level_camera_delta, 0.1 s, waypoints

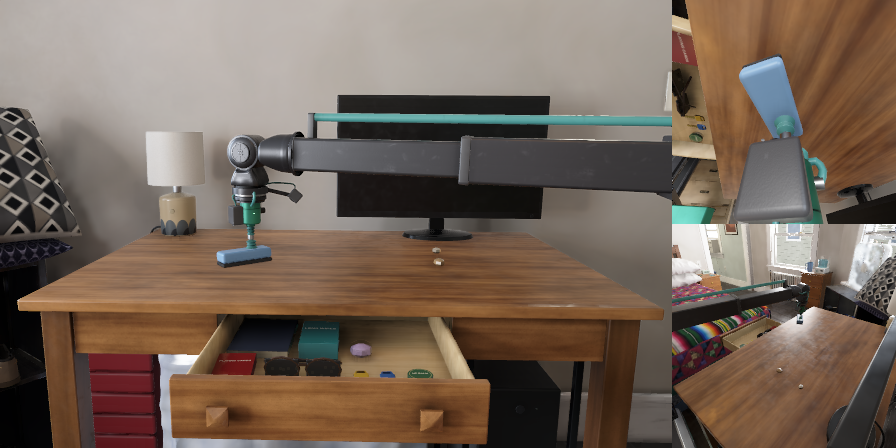R -168 230 1018, 0 100 0, -48 0 88, 0. Camera 395, 0 17 99, 100 -1 0

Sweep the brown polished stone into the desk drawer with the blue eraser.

R564500543500514500500
